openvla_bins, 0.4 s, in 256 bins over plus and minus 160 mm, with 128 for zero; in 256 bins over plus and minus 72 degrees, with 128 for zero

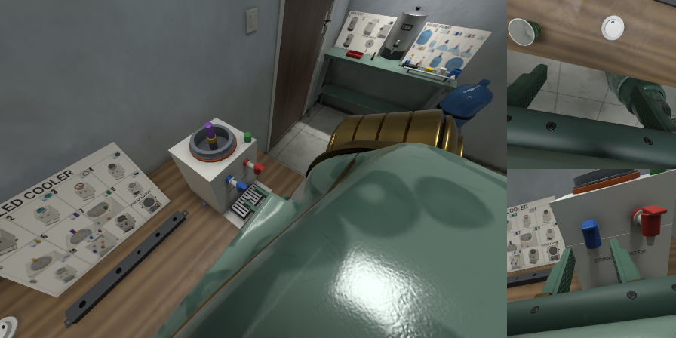R -1 87 522, -79 -50 36, 62 -63 47, 47. L -455 391 112, -1 59 81, 61 -64 47, 110. Base. Camera 670, 0 -60 -80

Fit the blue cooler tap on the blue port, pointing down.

136 133 124 128 128 128 108 128 128 128 128 128 128 255 128 128 128
